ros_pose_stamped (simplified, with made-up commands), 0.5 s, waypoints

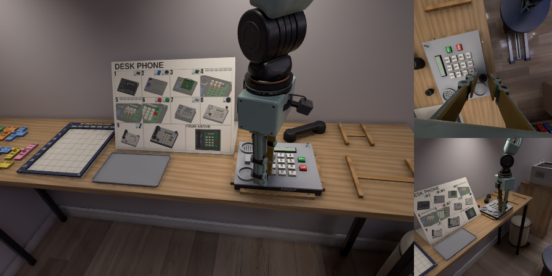R 464 -526 65, 0 -1 -100, 34 94 0, 34. Camera 480 -83 520, 21 -77 -61, -98 -18 -11
pose: {position: {x: 0.4641, y: -0.5261, z: 0.0651}, orientation: {x: 0.171, y: 0.985, z: -0.003, w: 0.001}}
gripper: {position: 0.0340}

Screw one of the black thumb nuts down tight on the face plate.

pose: {position: {x: 0.4634, y: -0.5264, z: 0.0654}, orientation: {x: -0.235, y: 0.972, z: -0.002, w: 0.002}}
